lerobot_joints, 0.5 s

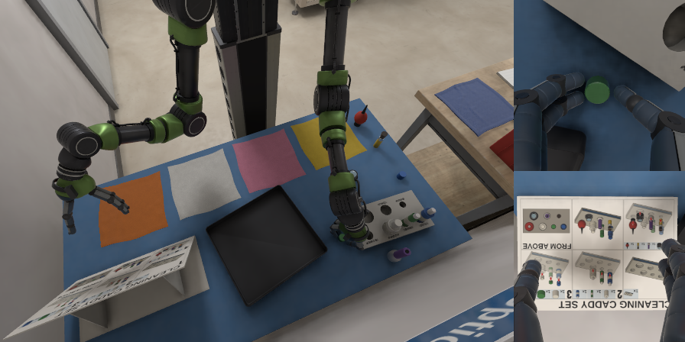R joints 64 12 117 9 -76 -145, 390 -656 1057, 55 0 -83, -8 100 -5, 126, tips 0 -75 146, 12 74 147, -12 74 147. L joints -21 32 55 -30 -59 -128, 682 46 838, 0 0 -100, 93 37 0, 32, tips 0 25 145, 12 -24 146, -12 -24 146. Torso joints 675. Base. Camera 765 -294 1738, -44 15 -88, 37 93 -3
{"right_j1.pos": 64.0, "right_j2.pos": 11.7, "right_j3.pos": 116.7, "right_j4.pos": 8.7, "right_j5.pos": -76.3, "right_j6.pos": -144.6, "right_grip.pos": 100, "right_thumb_x.pos": 0.0, "right_thumb_y.pos": -74.9, "right_thumb_z.pos": 145.6, "right_index_x.pos": 11.5, "right_index_y.pos": 73.6, "right_index_z.pos": 146.7, "right_middle_x.pos": -11.5, "right_middle_y.pos": 73.6, "right_middle_z.pos": 146.7, "left_j1.pos": -20.5, "left_j2.pos": 32.0, "left_j3.pos": 54.8, "left_j4.pos": -30.5, "left_j5.pos": -58.8, "left_j6.pos": -128.0, "left_grip.pos": 25, "left_thumb_x.pos": 0.0, "left_thumb_y.pos": 24.7, "left_thumb_z.pos": 145.5, "left_index_x.pos": 11.5, "left_index_y.pos": -24.4, "left_index_z.pos": 146.3, "left_middle_x.pos": -11.5, "left_middle_y.pos": -24.0, "left_middle_z.pos": 146.5, "t1.pos": 675.1, "forward.pos": 0.0, "left.pos": 0.0, "turn_left.pos": 0.0}

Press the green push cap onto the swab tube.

{"right_j1.pos": 64.0, "right_j2.pos": 11.7, "right_j3.pos": 116.7, "right_j4.pos": 8.7, "right_j5.pos": -76.3, "right_j6.pos": -144.6, "right_grip.pos": 100, "right_thumb_x.pos": 0.0, "right_thumb_y.pos": -74.8, "right_thumb_z.pos": 145.6, "right_index_x.pos": 11.5, "right_index_y.pos": 73.6, "right_index_z.pos": 146.8, "right_middle_x.pos": -11.5, "right_middle_y.pos": 73.6, "right_middle_z.pos": 146.8, "left_j1.pos": -20.5, "left_j2.pos": 32.0, "left_j3.pos": 54.8, "left_j4.pos": -30.5, "left_j5.pos": -58.8, "left_j6.pos": -128.0, "left_grip.pos": 12, "left_thumb_x.pos": 0.0, "left_thumb_y.pos": 15.3, "left_thumb_z.pos": 145.5, "left_index_x.pos": 11.5, "left_index_y.pos": -17.0, "left_index_z.pos": 146.2, "left_middle_x.pos": -11.5, "left_middle_y.pos": -14.8, "left_middle_z.pos": 146.5, "t1.pos": 675.1, "forward.pos": 0.1, "left.pos": 0.0, "turn_left.pos": 0.0}
